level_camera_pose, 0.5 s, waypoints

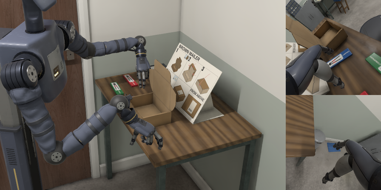R 9 1011 1363, 0 100 0, 99 0 -17, 96, tips 15 -12 123, 24 105 124, 6 106 125, -10 40 66, -21 39 59. L -18 1055 2014, -1 100 0, -18 0 98, 96, tips 15 12 123, 23 -106 124, 6 -106 125, -10 -40 66, -22 -39 60. Base. Camera 1140, 0 49 87, 100 0 0
R502753591500600500599500483096t500500500i500500500m500500500r500500500l500500500 L496764753499600500482500598096t500500500i500500500m500500500r500500500l500500500 B500500500

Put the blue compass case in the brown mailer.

Ri499500500l501500500 L496777748499600500479500598096
